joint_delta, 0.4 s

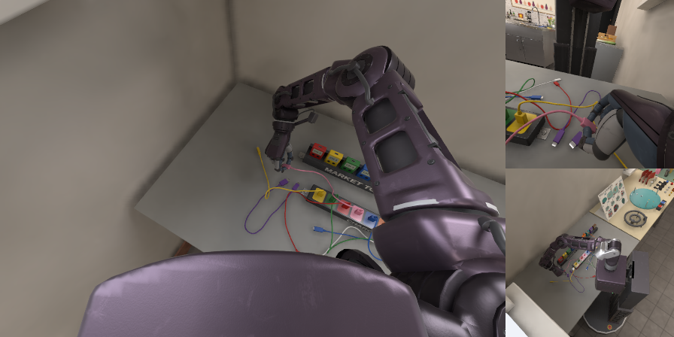R joints 88 8 -147 61 -22 81 71, 398 -104 878, -35 -35 -87, -76 65 4, 3, tips 14 27 90, 15 48 92, 5 37 53, -9 36 47, -18 35 42. Torso joints 731. Base. Head 0 63. Camera 115 -1 1432, 45 0 -89, 0 -100 0

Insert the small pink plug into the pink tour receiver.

R521545525549484478521497t501509496i502491495m500500500r500500500l500500500 B500500500 E501500
